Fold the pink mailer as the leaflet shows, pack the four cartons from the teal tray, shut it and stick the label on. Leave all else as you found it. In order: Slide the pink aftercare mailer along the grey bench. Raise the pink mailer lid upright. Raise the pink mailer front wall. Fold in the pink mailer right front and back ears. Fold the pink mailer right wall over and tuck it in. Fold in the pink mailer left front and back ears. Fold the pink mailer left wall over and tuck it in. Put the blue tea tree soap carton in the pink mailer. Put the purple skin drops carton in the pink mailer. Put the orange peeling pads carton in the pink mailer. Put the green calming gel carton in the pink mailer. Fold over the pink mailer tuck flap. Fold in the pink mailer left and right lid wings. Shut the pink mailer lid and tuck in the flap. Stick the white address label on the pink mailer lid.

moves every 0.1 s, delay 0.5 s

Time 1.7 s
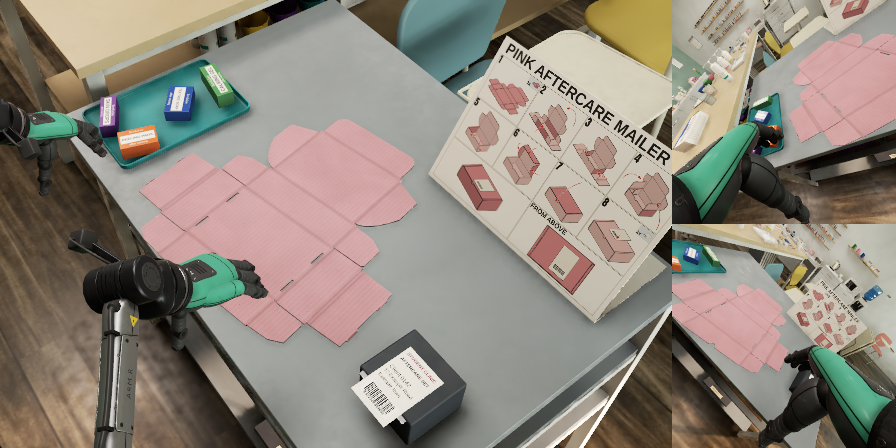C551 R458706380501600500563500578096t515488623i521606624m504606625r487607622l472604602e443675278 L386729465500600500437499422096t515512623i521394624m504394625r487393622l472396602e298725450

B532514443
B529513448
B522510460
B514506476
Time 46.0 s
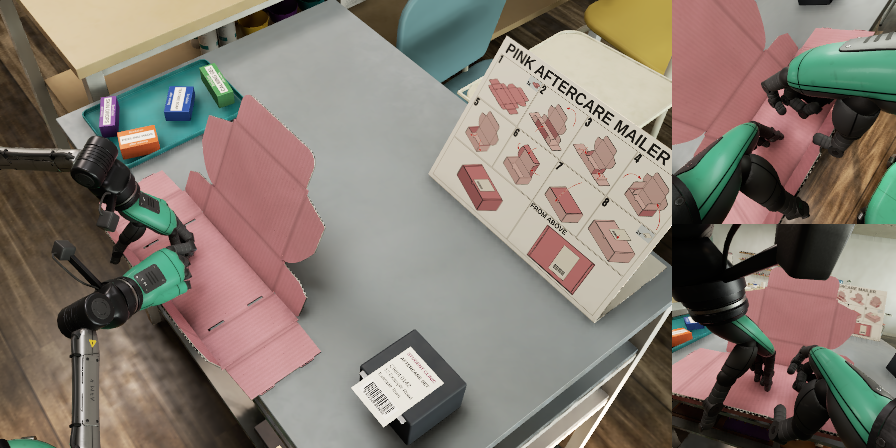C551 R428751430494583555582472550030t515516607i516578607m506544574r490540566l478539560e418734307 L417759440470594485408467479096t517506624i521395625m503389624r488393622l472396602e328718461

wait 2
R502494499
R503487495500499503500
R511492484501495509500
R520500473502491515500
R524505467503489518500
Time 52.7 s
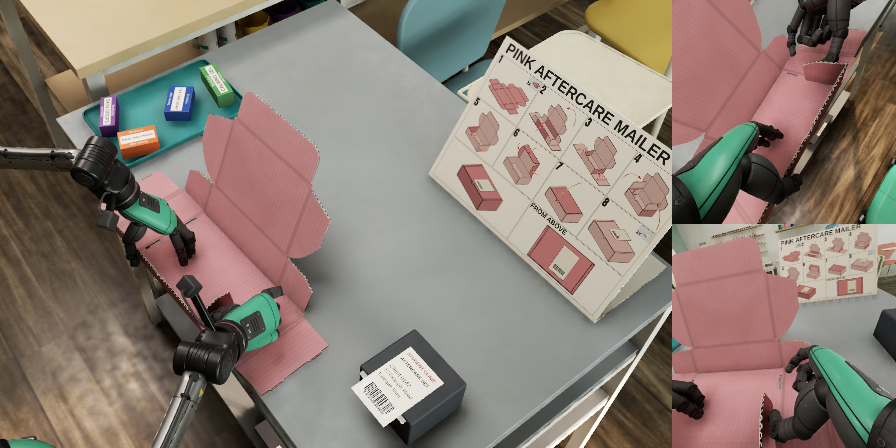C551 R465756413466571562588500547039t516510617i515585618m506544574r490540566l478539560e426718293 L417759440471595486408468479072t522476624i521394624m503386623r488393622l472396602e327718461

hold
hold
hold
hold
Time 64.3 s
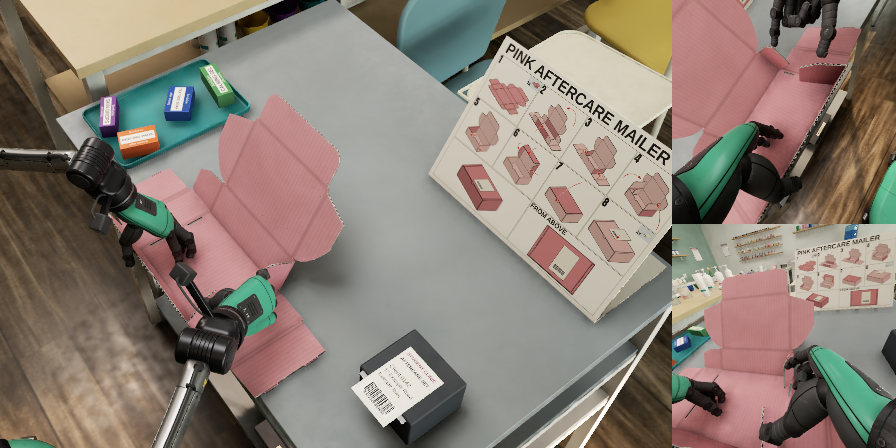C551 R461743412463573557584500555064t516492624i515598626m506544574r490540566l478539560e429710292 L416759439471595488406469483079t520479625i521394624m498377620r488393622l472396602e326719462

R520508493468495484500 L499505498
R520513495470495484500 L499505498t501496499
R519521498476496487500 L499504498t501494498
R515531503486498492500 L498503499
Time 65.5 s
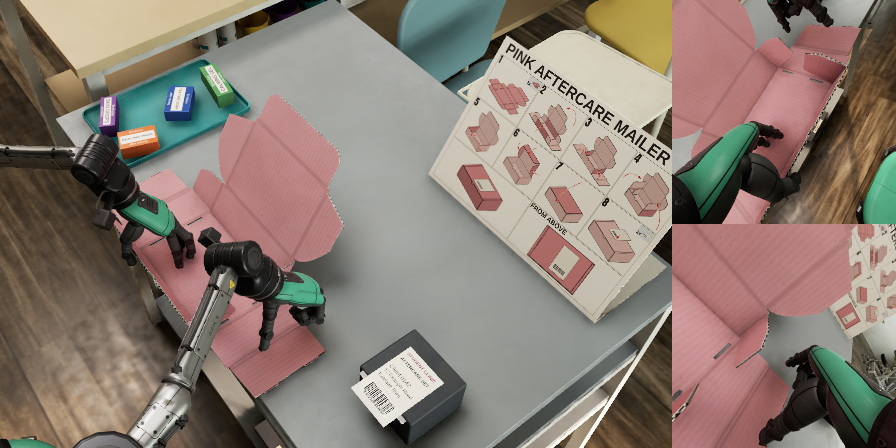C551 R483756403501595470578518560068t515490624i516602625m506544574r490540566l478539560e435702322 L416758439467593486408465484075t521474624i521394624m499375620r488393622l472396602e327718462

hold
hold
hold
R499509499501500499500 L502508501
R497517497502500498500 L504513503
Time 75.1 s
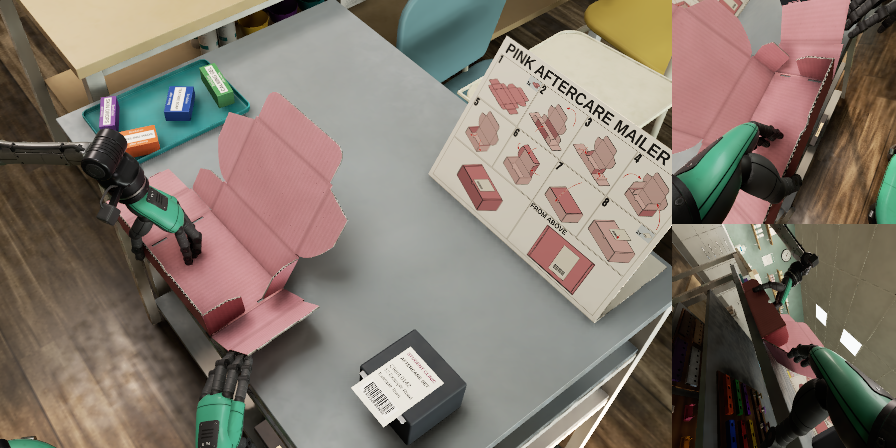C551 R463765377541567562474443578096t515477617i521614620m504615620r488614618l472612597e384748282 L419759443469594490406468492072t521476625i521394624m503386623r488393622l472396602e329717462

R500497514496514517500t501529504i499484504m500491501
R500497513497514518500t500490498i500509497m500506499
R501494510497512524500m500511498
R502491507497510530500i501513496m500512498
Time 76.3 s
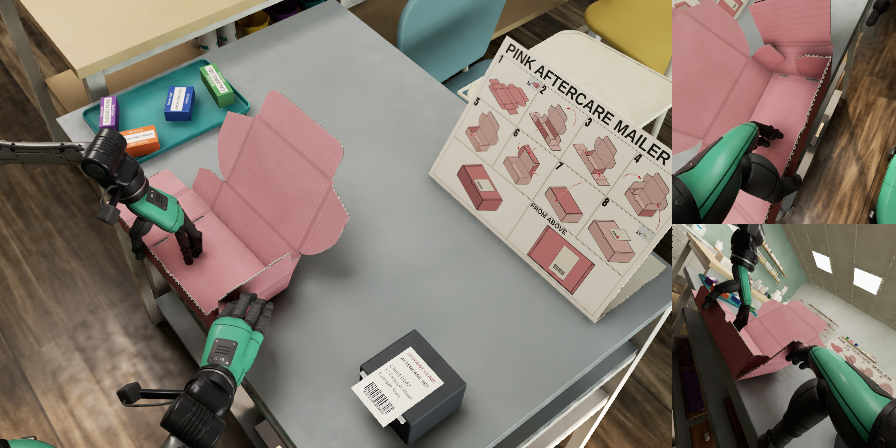C551 R461748394503589546526455586096t515484621i521610622m504612623r488611620l472609599e405742293 L419759443469594490406468492073t521476625i521394624m503384623r488393622l472396602e329717462

R513497524506514531500
R516497525507518528500i501499500
R525499525503524522500
R535502525498528518500e501499522
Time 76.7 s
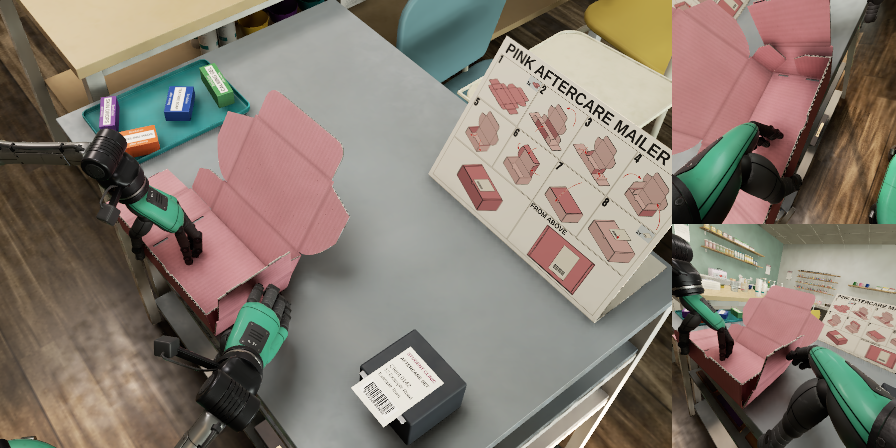C551 R462745400469582548552472581096t515484620i521612621m504611623r488611620l472609599e410741301 L419759443469595490406468492073t521476625i521394624m503384623r488393622l472396602e329717462

R541503527495527516500i500499500
R540505529494523515500t502502501i499499500 L497513500498501507500
R526503520496514509500 L497512500
R510501508498506503500t506503502 Lm504512507
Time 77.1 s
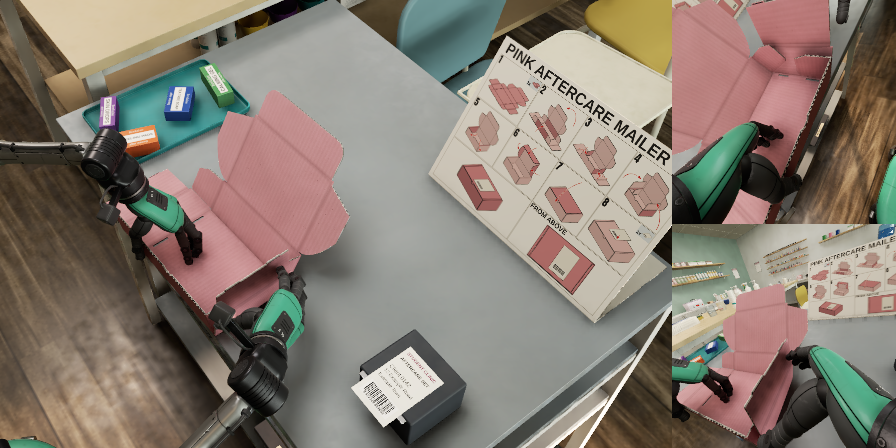C551 R467742410448557564575495566096t515484620i521611621m504611623r488611620l472609599e412741312 L419759443469595490406468492073t521476625i521394624m503384623r488393622l472396602e329717462

Rt508504502 Lm505512507
Rt509505502
R501500502499500498500t510501500i500504498m500503498r500504498l500503498
R502499506496495494500t511495497i500509494m500509494r500509494l500508494
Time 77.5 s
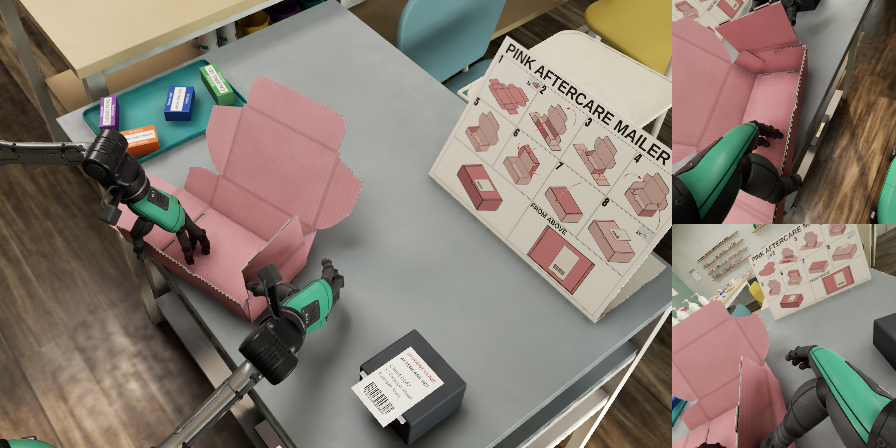C551 R482742422461549578592520534096t511482619i522610621m504611623r488611620l472609599e415738324 L420759443469595490406468492082t521476625i521394624m499366615r488393622l472396602e329717462

R502497510493489489500t515486490i500514490m500512491r500509493l499511490
R501496512491485487500t508486489i500511493m500510493r500508494
R501498511490484487500t502490490i500506496r500507495l499506494
R499499513490483487500t497495493
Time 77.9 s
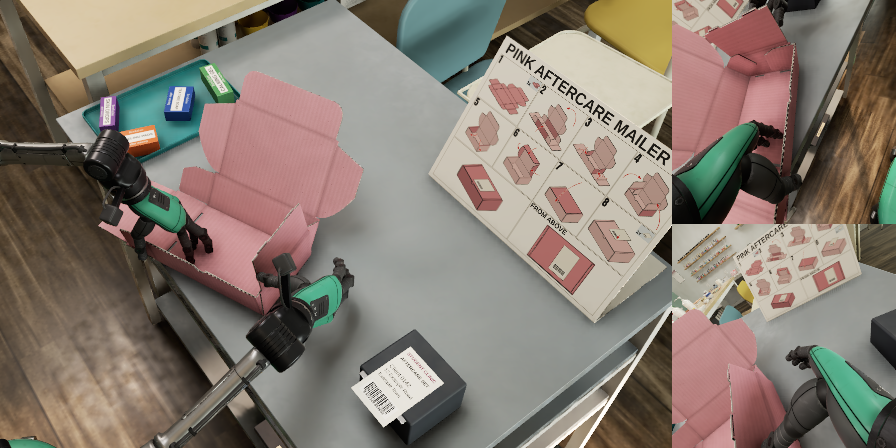C551 R485743423463549579593523530096t510482620i521610621m504611623r488611620l472609599e416736326 L420759443469595490406468491082t521476625i521394624m497364614r488392622l472396602e329717461

R497500515490482488500t497499497m500501499
R495501517490481489500t497500499
R495502518491480489500t497500500
R493501515492480489500t498501500
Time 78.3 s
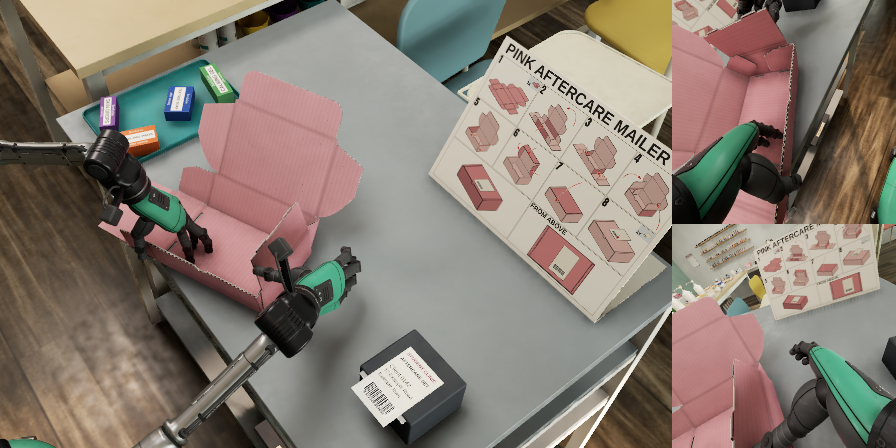C551 R485742427458562566589513545096t522468610i521624612m504624614r488622612l472618591e421729331 L420759443469595490406468491082t521476625i521394624m498364614r488392622l472396602e329717462

R490500512493480489500t499501501
R489500511494479489500
R490500510494480490500t500501501
R494500507496488494500
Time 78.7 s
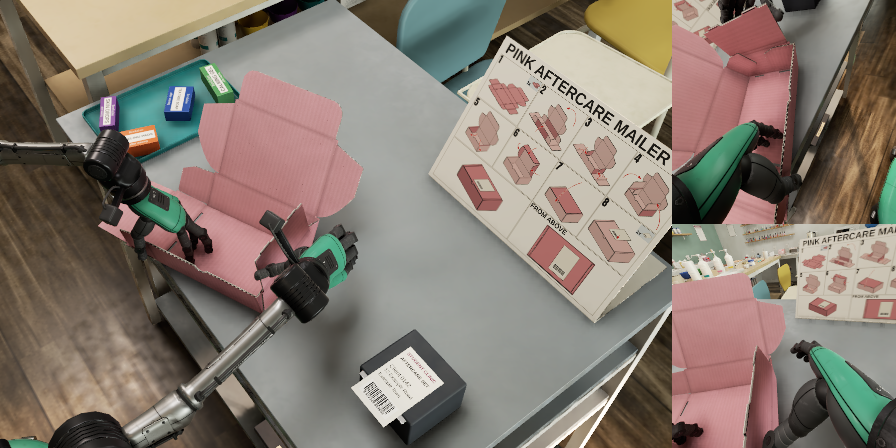C551 R483742431454576546577507564096t517466607i521625612m504625613r488625609l471620589e425720338 L420759443469595490406468491082t521476625i521394624m498364614r488392622l472396602e329717461

hold
hold
R501501500t500500499
Rt500499499
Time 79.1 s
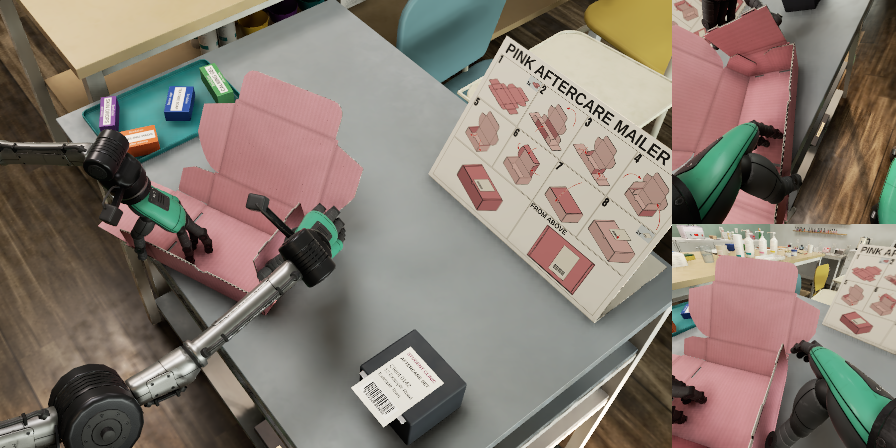C551 R479742435456587523554504584096t515466607i521625612m504625613r488625609l471620589e426708348 L420759443469595490406468491082t521476625i521394624m498364614r488392622l472396602e329717462

hold
Rt501498499
Rt501498499
Rt501498499
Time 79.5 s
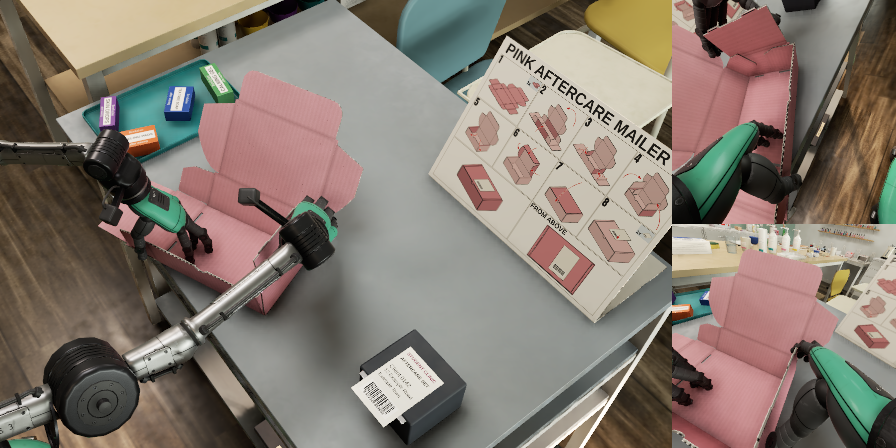C551 R478742436459590515544505589096t514466607i521625612m504625613r488625609l471620589e425703352 L420759443469595490406468491082t521476625i521394624m498364614r488392622l472396602e329717461

hold
Rt501499499
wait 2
R500501499t502503505i500495504m500495504r500495504l501495505 L495509499m503507505
R499501498t502511510 L495507499
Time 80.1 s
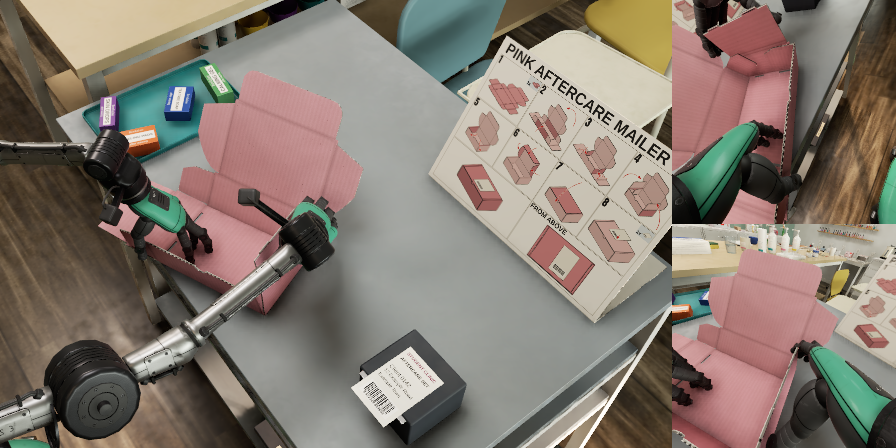C551 R478742436459590516545505589096t513464605i521625612m504625613r488625609l471620589e425703352 L420759443469595490406468491082t521476625i521394624m498364614r488392622l472396602e329717461

R499500498t502512510i500495504m500495504r500495504 L496506499m503508505
R499501499t501508507i500498501m500499501r500496502 L497505499r500503501
R498501499t501501499i500497501m500499500r500495503l500497503 L497504499m503510506
R498501498500501500500t501501500i500496502m500499500 L497503499m502506504
R494501491500505500500 L497503499
R488501484500509500500t501503502i500494504m500495503r500495503l500496503
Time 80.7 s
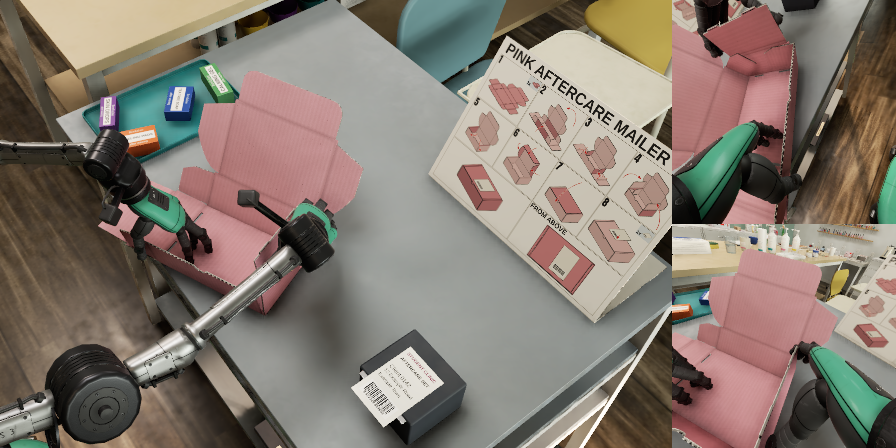C551 R477742435459590516545505589096t514468611i521621615m504621616r488621613l472616594e426705350 L419759443468594490406467492083t521476625i521394624m498363614r488391621l472396602e330717462

R485501481500511500500 Lm501504503
R484501482500511501500t501505502i500493503r500496503l500496502 Lm499502502
R482501484500511501500t501505502i500493504m500497502r500497502l500497502 Lm498499499
R481501485500511501500t501502501i501495503l500498502
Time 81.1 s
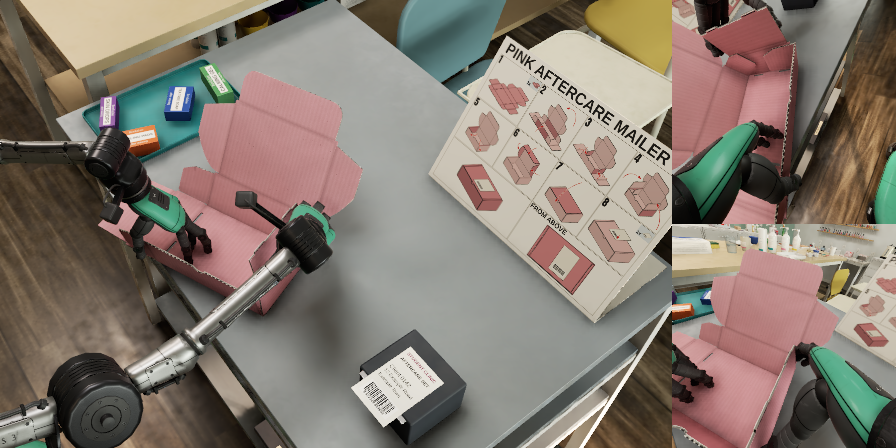C551 R477742435459590515545505589096t514475615i521618616m504619617r488616616l472613596e426707349 L419759443467594489406466492083t521476625i521394624m497363614r488393622l472396602e330716461

R481501485500511501500t500496499i501503499m500503499r499508495l500507495
R481501486500510501500t500496499i501504498
R484501490500508500500i502503498m500504498
R492500496i502500499r500502499 Lm497498499
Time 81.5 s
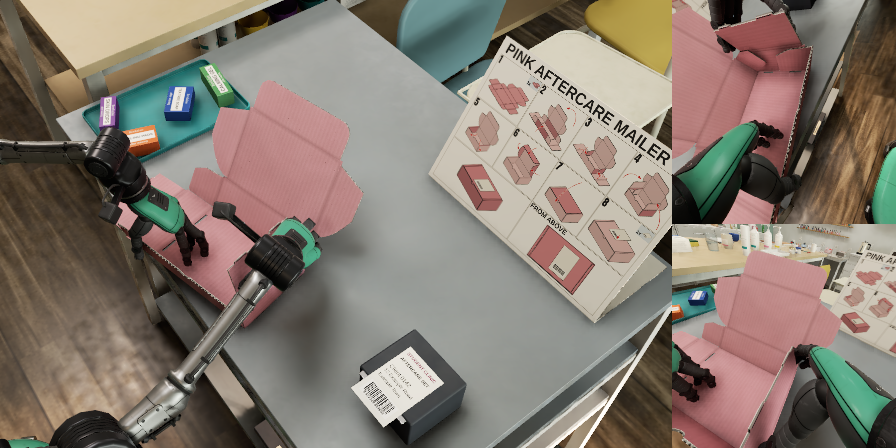C551 R471742428462590522558505581096t514478617i520615618m504615620r488611619l472608599e424722335 L419758442466594489406465493081t520477625i521394624m501367616r488394622l472396602e330716461

R498500500i502498501 Lm498499500
Ri502496502
R501500501500500500500i502495502 L501500501500500500500
hold
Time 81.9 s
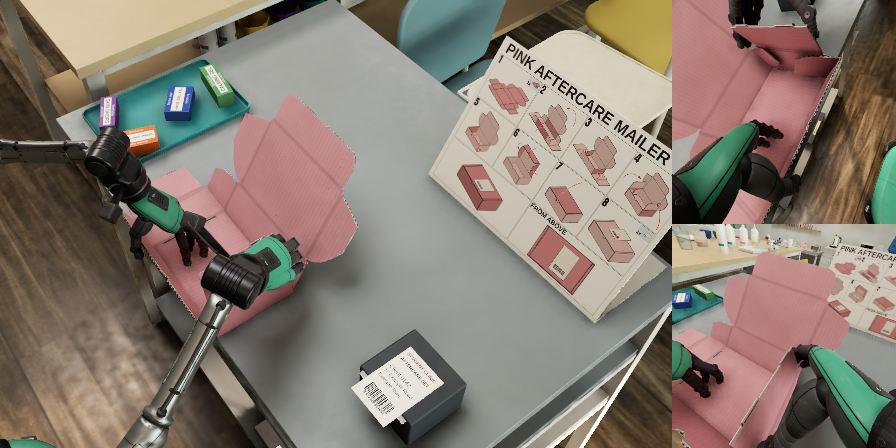C551 R462742421467590529573504569096t515477617i520620616m504616619r487617615l472614595e420733323 L419758442466593489406465494081t520476625i521394624m501368616r488394622l472396602e330716461

Ri502496502 L500500500
R500500500
Ri501498501
Ri501500500m500501499r500501499l500502498 Lm499500500
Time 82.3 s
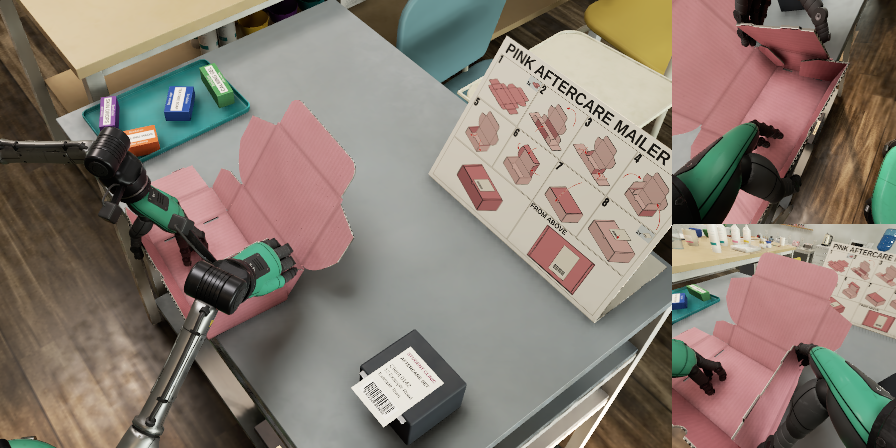C551 R461742420468590530574504567096t515476617i521620616m504618619r487618615l472614595e420733322 L419758443466594489406466494081t520476625i521394624m501368616r488394622l472396602e330716462

Rt500493495i500507494m500507494r500507494l499506494 L503502500500499502500
Rt499488490i500515488m500511491r500512490l498508492 L507505499500498502500
Ri500515487m500511491l498508491 L509508499499497503500
Rt500495495i500511490m500506495 L509510499499497504500m499499500
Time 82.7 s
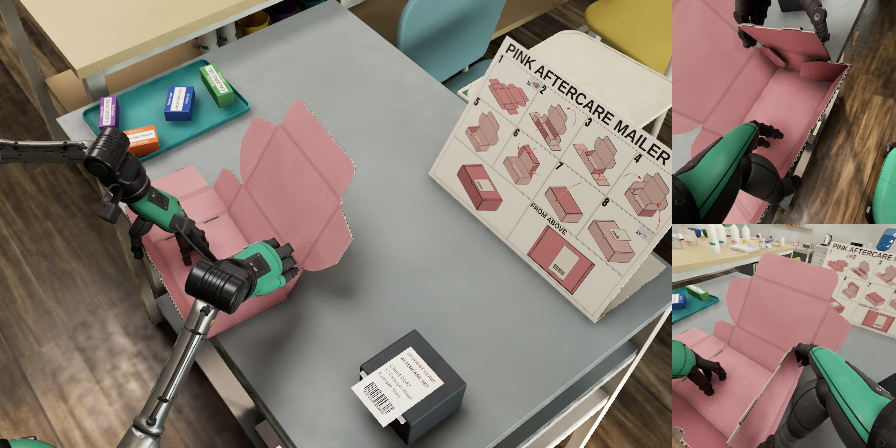C551 R461742420468590530574504567096t515476617i522616618m504618619r487618615l472614595e420733322 L419759443467594489406466494083t520478625i521394624m499366616r488394622l472396602e330716461

R505501496502506502500t501498498i500504497 L508512500
R510500490505514505500t502499498i499498502 L507512502499499505500
R513500486506518506500t502499498i499496504 L505512504
R514500485507519506500i499496504 L504513504
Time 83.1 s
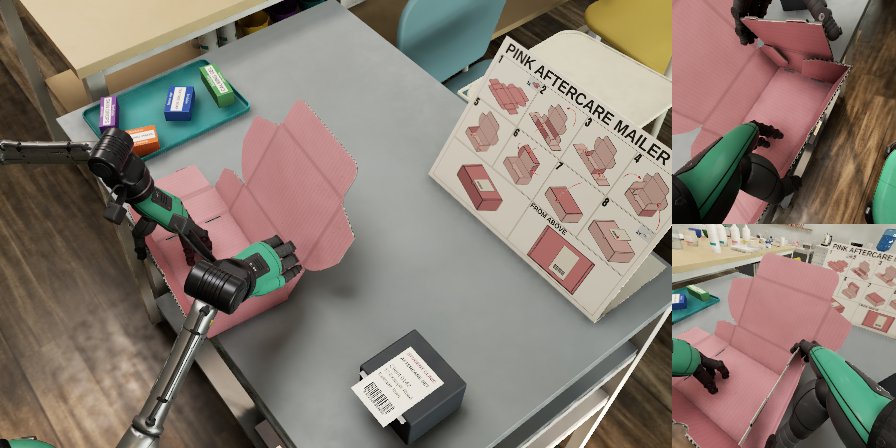C551 R461742420468590530574504567096t514466608i522630606m504628610r487629606l470623586e420733322 L421759442466593488407465491083t520478625i521394624m498366615r488394622l472396602e333716460

R518502480511519507500 L504513504
R524506473517518507500 L504513505
R528510472519513504500t501500501 L503513504498500506500
R529513477517506501500
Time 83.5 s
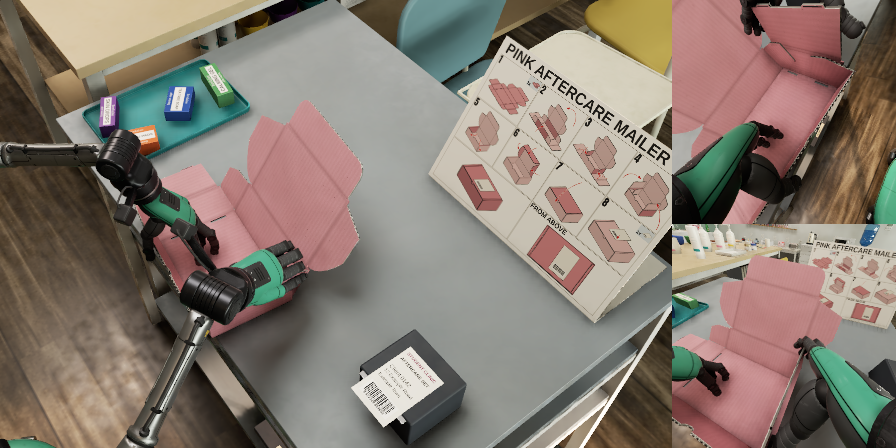C551 R463741417469587539582504557096t514463606i522633604m504630608r487630605l470623586e418735320 L424759442467594488407466489081t520477625i521394624m497369617r488394622l472396602e335716459

R530512493512499502500t500500501
R530509512507494504500
R519504521504494507500t499500500
R504501521502497509500
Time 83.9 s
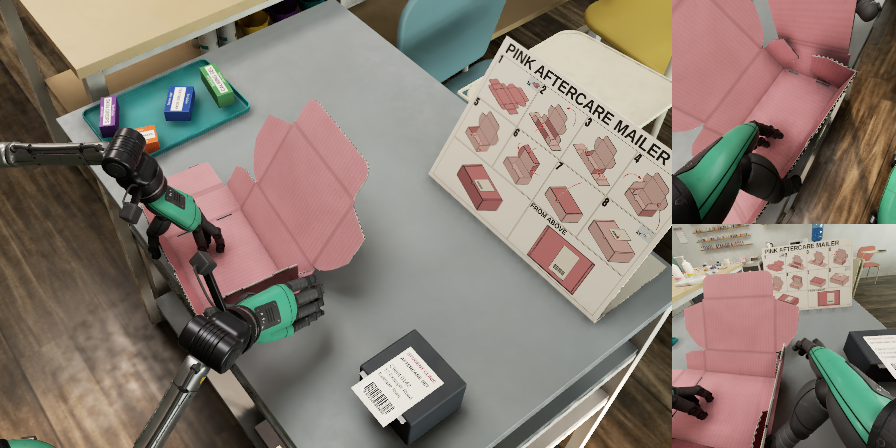C551 R472742407475571566594502533096t516463605i521629607m504630608r487630605l470623585e410743309 L427759443468594489406467489082t520477625i521394624m498368616r488394622l472396602e336715458

R494499518502500511500
R492500518502500512500
R493500517504499511500 L499512502
R494501516506498509500t501501500
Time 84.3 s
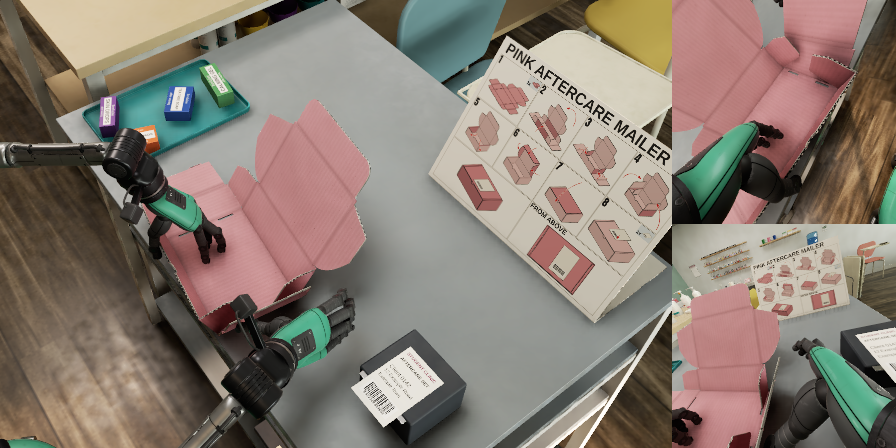C551 R483745408468560573592504538096t515463606i521629607m504630608r487630605l470624585e412741313 L427759443469594489406467489082t520477625i521394624m498368616r488394622l472396602e336715458

R494501515508498508500
R493501515509498508500t502501500
R496502511506499506500
R500502506
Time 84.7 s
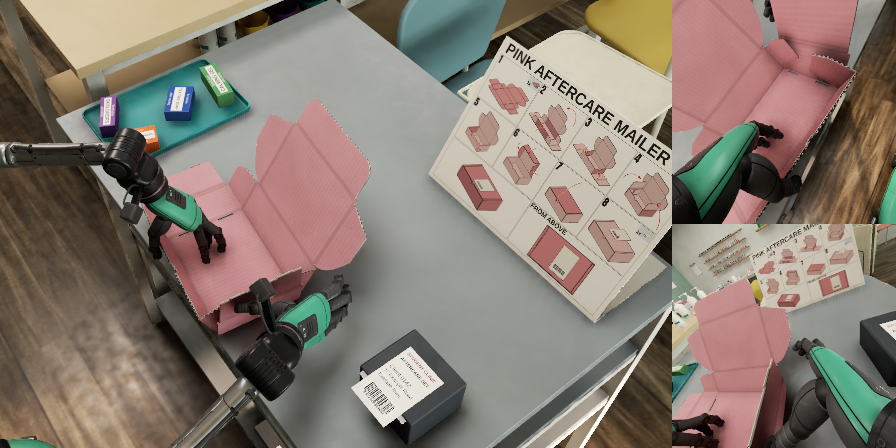C551 R478744415458551575590517540096t514463606i521629607m504630608r487630605l470624585e413740319 L427759443468594489406467489082t520477625i521394624m498368616r488394622l472396602e336715458

Rt501500500
R502502502500500500500
hold
hold
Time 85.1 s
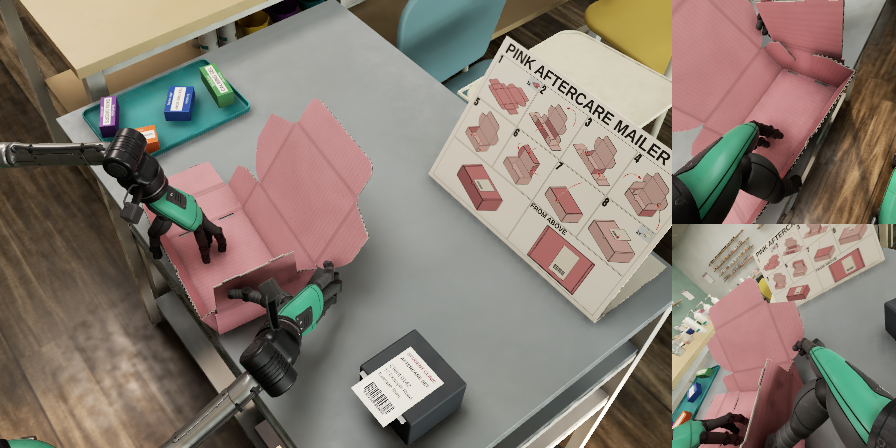C551 R475743421451538578587521544096t515464606i521629607m504630608r487630605l470624585e412741322 L427759444468594489406467489082t521477625i521394624m497367616r488394622l472396602e336715458

hold
Lt501490500
Rt501499501 Lt501481499
hold
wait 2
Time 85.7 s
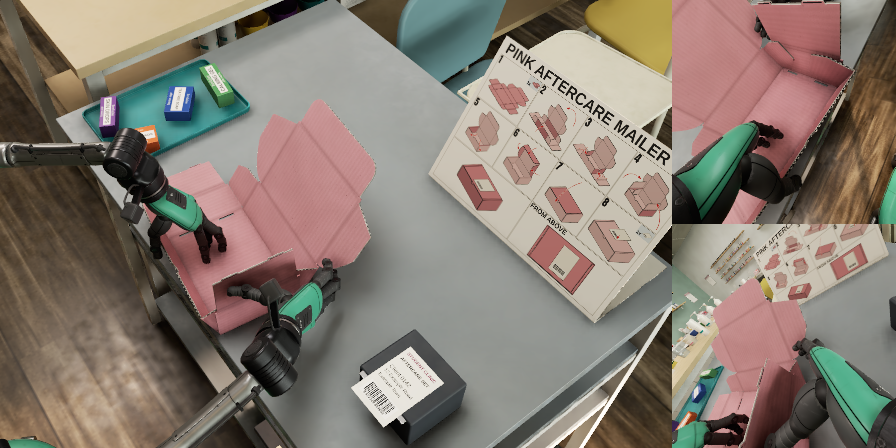C551 R475743421451537579587521545096t515464606i521629607m504630608r487630605l470624585e411741323 L427759444468594489406467489082t520477625i521394624m497367616r488394622l472396602e336715458

Rt500501500
Rt499501500
hold
Rt499500500
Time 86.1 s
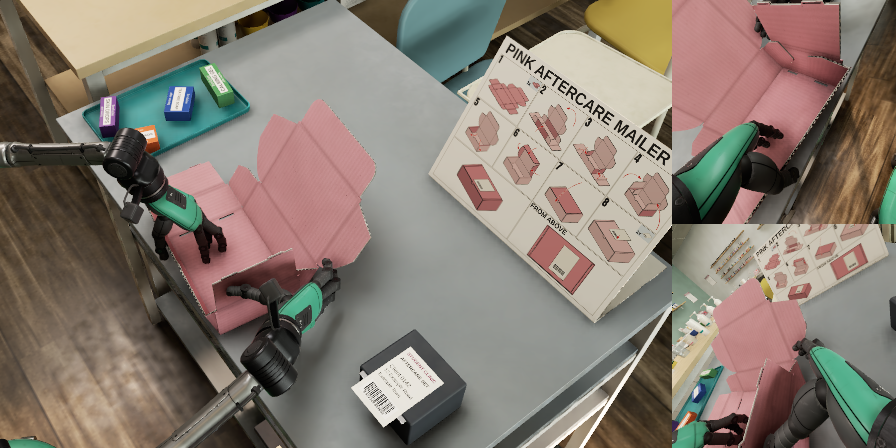C551 R475743421451537579587521545096t516463607i521629607m504630608r487630605l470624585e411741323 L427759444468594489406467489067t521462625i521394624m498366615r488394622l472396602e336715458

hold
hold
R506501494499505499500
R510501486499510498500t500500499
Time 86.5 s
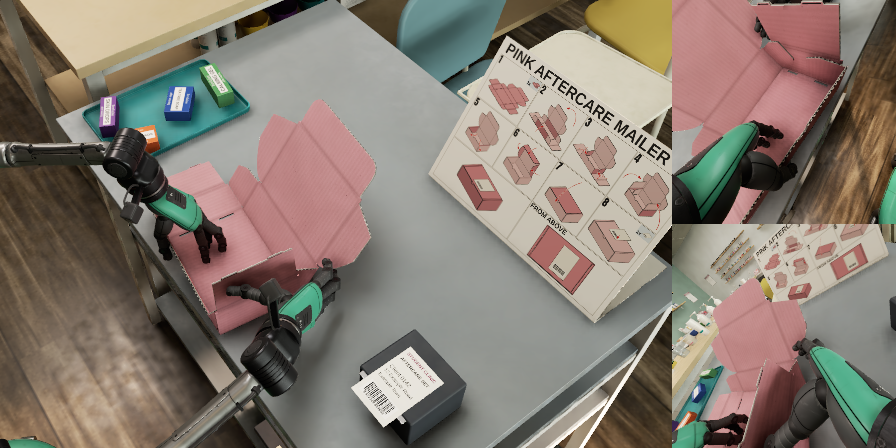C551 R475743421451537579587521545096t515464606i521629607m504630608r487630605l470624585e411741323 L427759444468594489406467489065t522460624i521394624m498366615r488394622l472396602e336715458

R511501483499511497500
R513502486498510498500t501501500
R521503495497504498500
R525505506497496499500
R515503514499493501500t501500500
R500502518501494504500
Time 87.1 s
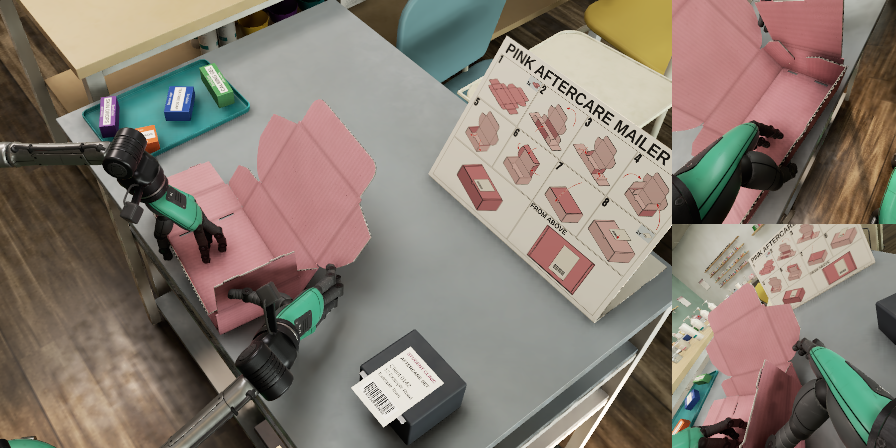C551 R477743417459539582591520536096t514463606i521629607m504630608r487630605l470624585e409744319 L427759444468594488406467489065t522460624i521394624m498366615r488394622l472396602e336715458

R493501519502495505500
R492501518502495505500
R496501512502497503500t501499499
R499501506501499501500i501500500
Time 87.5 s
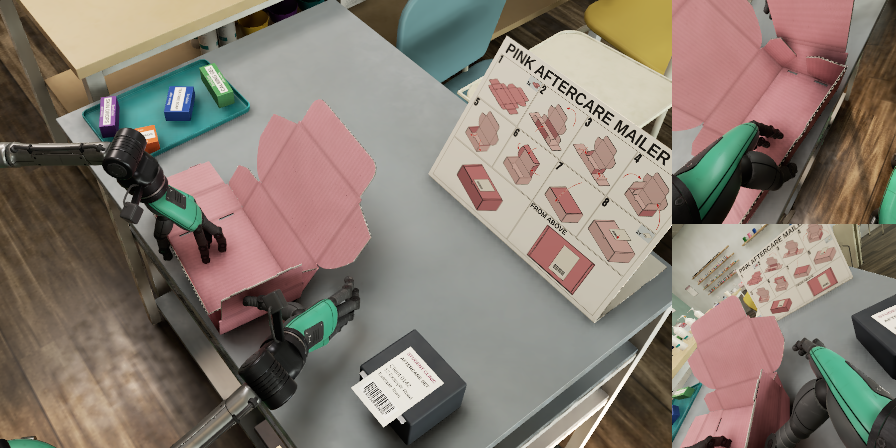C551 R485744416461542582592519534096t515464606i521629607m504630608r487630605l470624585e414739322 L427759444468594488406467489064t522459624i521394624m497366615r488394622l472396602e336715458

hold
Rt500499499
R502501501t500502502m500497502r500497503l501497504
R501500499500500499500t500508508m500492507r500491507l502492508 L499511502498500508500
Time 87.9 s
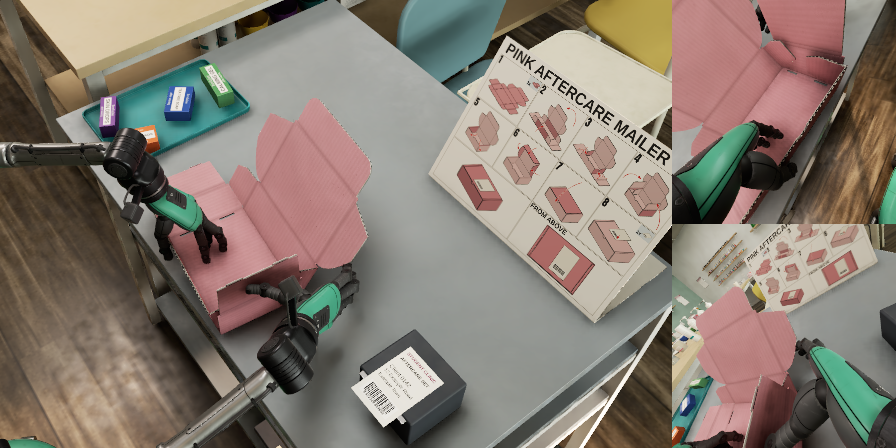C551 R482743423452537580588523542096t515464606i520630607m504630608r487630605l470624585e415737327 L427759444468594489406467489065t522459624i521394624m497366615r488394622l472396602e336715458

R500498497500501498500t500512510m500489509r500488510l502489511 L499511502497500509500
R500498496501501498500t500510508m500489509r500488509l501488510 L499511502
R500498496501501498500t500508506m500488508r500488508l500489508 L499511501496500509500
R499498496500501497500t500506504m500488507r500487507l500491506 L500510502496500510500
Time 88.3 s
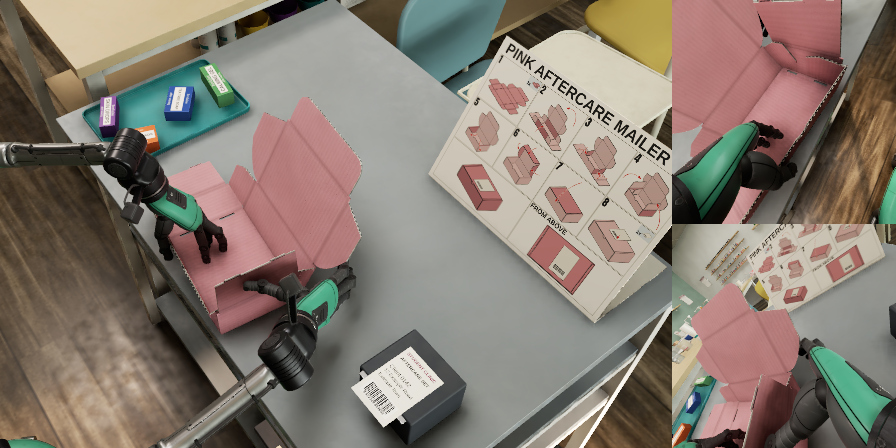C551 R481743423452537580588523542096t515464605i521630607m504629609r487630606l470623586e415737327 L427759444468594489406467489065t522459624i521394624m497366615r488394622l472396602e336715458

R498498496499502497500t500505503m500488505r500488504l500496503
R498499496499502497500t501505502m500502498r500495502l500498501 L499511502497500509500
R498499497499502497500t501506503m500506497r500497500l500498501 L499511502496500510500
R499500497499502498500t500508504
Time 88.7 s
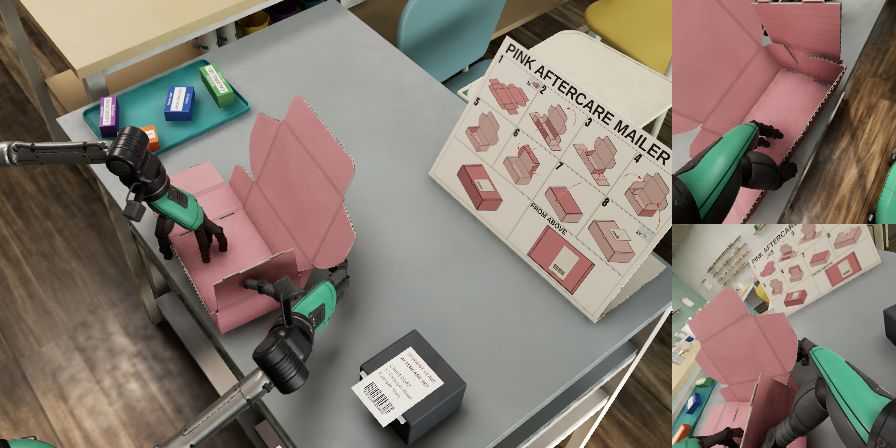C551 R481742421454537581589520542096t515474615i521630607m504618619r487617616l472610599e414739325 L427759444467593488407465490065t522459624i521394624m497365615r488394622l472396602e337715458

R499500498499502499500t500508504l500501500
R499500499498503499500t500507503r500503499l500503499
R499501499t500513503i499493505m500494502r500513495l500510493 L498513501
R499501499499502500500t501531503i499485509m500488503r500511496l500508494
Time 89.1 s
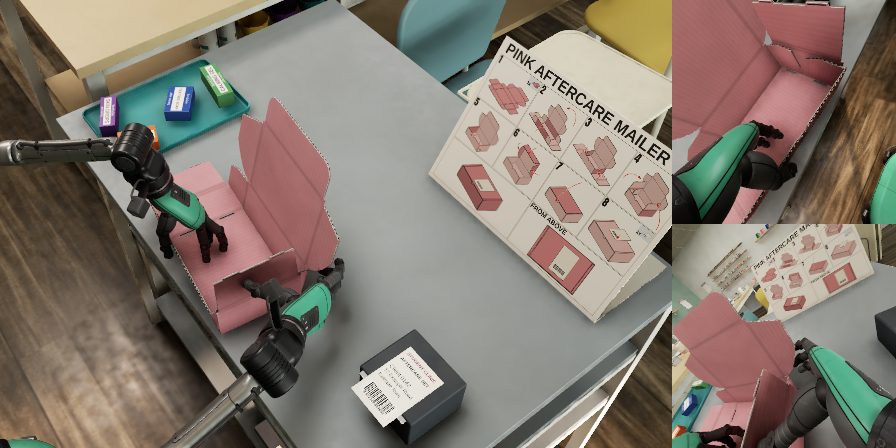C551 R479740419458540582591516539096t515482619i521630607m504612622r487604622l472602603e412741321 L427758444463592486408462491065t522459624i521394624m497365615r488394622l472396602e340713456

R499501499499502500500t502543500i499480510m500485503
R500501500499502500500t502535498i500484507
R501501502499501500500t501522498i500486505m500492502r500497502l499500500
Rt501514496i500481508m500485501r500494504l499497502
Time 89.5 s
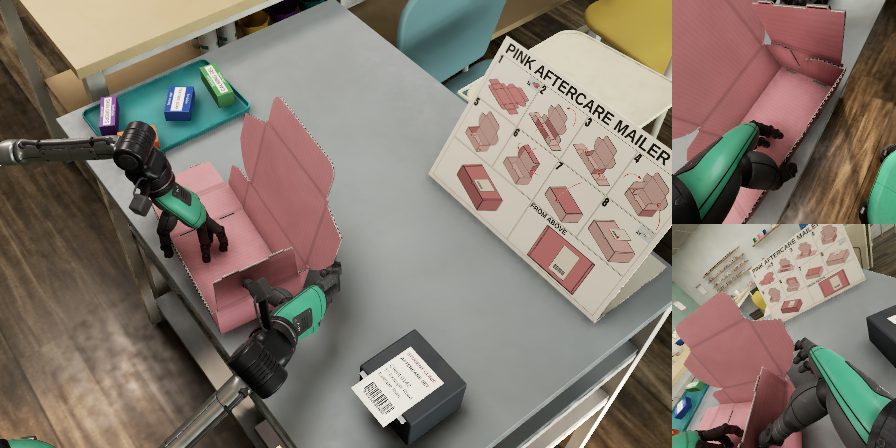C551 R478739417462543582592515535096t515491624i521628608m504613621r487608620l472605602e410743319 L427758444463592485408461491065t522459624i521394624m497365615r488394622l472396602e340713456

Rt500501498i500487507m500488500r500489504l499493504
Rt500503496i500485507m501480499r500485502l500491505
Rt499482505i500494504m501504501r500495501l500499501
Rt499464506i500502501m501513501
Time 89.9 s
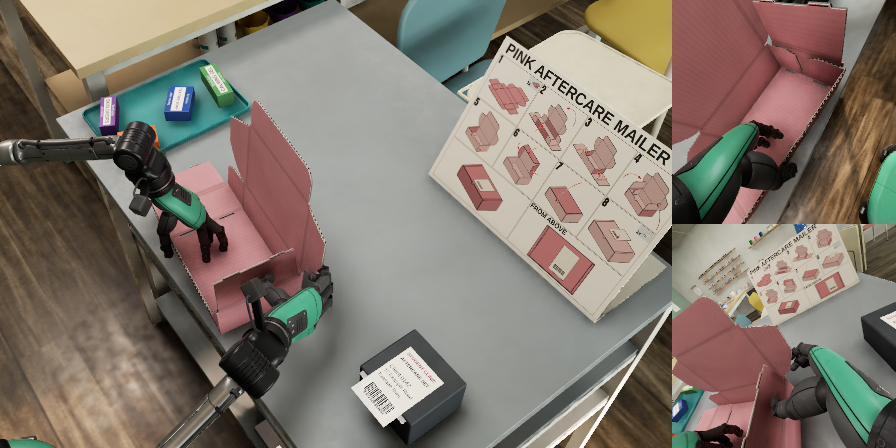C551 R477739417465544583593515532053t516534624i520608618m504598625r487614618l473608600e409743318 L427758444463592485408461491065t522459624i521394624m497365615r488394622l472396602e340713456

Rt499484503i501495498m501492499r500480500l500485503
Rt500504497m501485499r500476500l500481504
Rt501511497i501496499
Rt500493498i500491499m501494499r500497499l500498500
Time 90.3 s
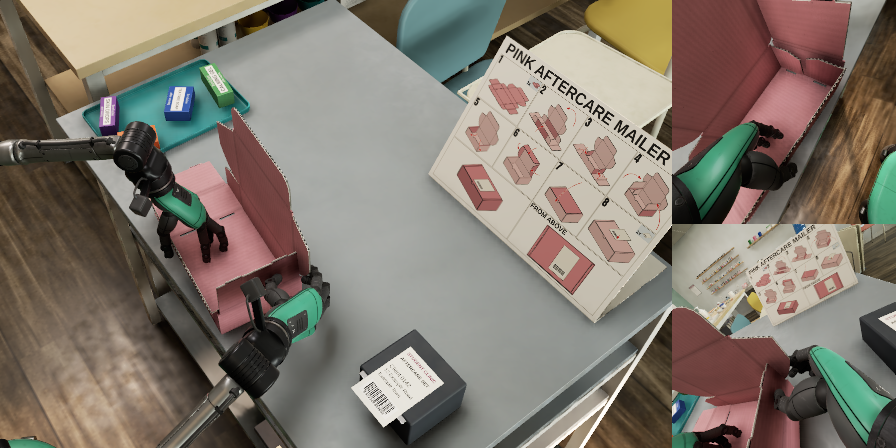C551 R478739416465544583594515532033t516539621i520592627m503583625r487600621l473597606e409743318 L427758444463592485408461491065t522459624i521394624m496365615r488394622l472396602e340713456

Rt500483500i500497500m501501499r500507500l500507500
Rt500480500i500505500m501507499r500513500l500511499
Rt500481500i500512500m501515499r500515500l500513497
Rt500482499i499514499m501520498r500516500l500512495
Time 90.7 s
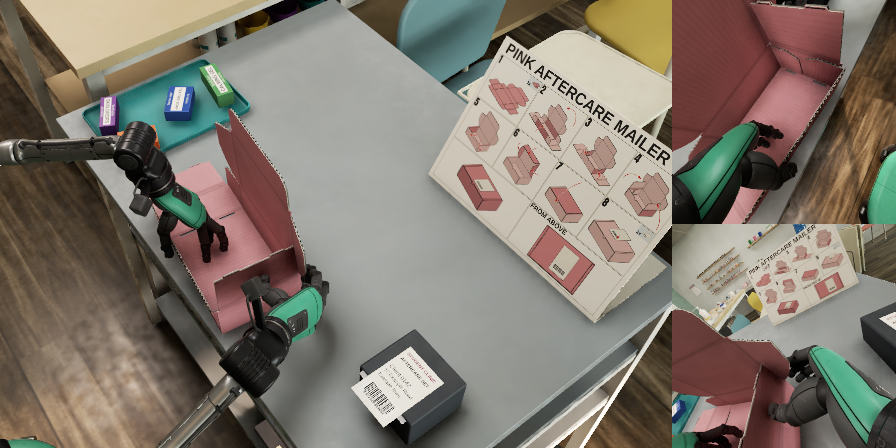C551 R478739417465544583594515532047t515525625i521588626m503584626r487580622l473581609e410743318 L427758444463592485408461491065t522459624i521394624m496365615r488394622l472396602e340713456

Rt500484498i499511499m501517498l500508496
R502502501t500489498m500505500
Rt501494498i500499500m500497501l499504498
Ri501497501
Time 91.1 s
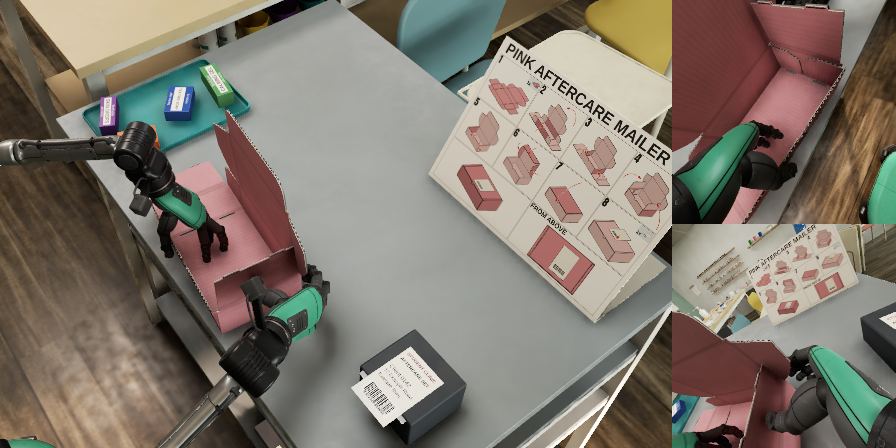C551 R477739417465544583594515532069t515506625i521591626m504590626r487589622l472591608e409743318 L427758444463592485408461491065t522459624i521394624m496365614r488394622l472396602e340713456

R501502502500501500500t501500500i501497501
R499503505499505497500t501501500m500499500
R497503508497510495500t501503500
R496504509497511494500t500505501
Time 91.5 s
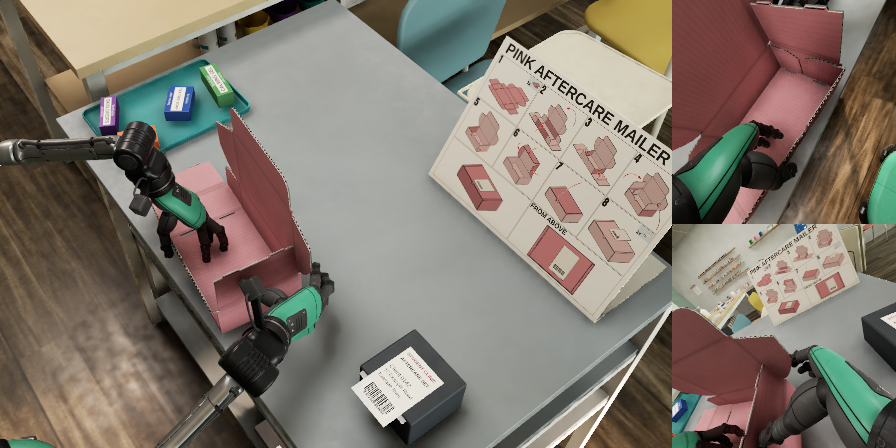C551 R477739417464544583593515533096t514487623i521605624m504606624r487602622l473598606e409743318 L427758444463592485408461491065t522459624i521394624m496365614r488394622l472396602e340713456

R497504509498509495500t502506501
R498505509499508495500t502508502
R498505509499507495500t500507502
R498505509498506494500t499506502
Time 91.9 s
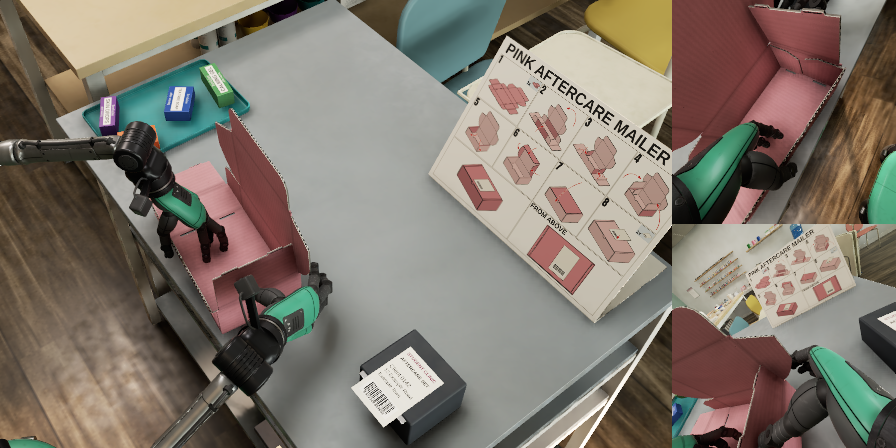C551 R477739418472547584596511525096t516487622i521603625m504603625r487603622l472600604e407745318 L427758444463592485408461491065t522459624i521394624m496365614r488394622l472396602e340713456

R498506509497506493500
R499507509496505492500t498503500i501497501 Lt500496499
R499507509496505492500t497503500
R499507509497504493500i501496501 Lt500496499
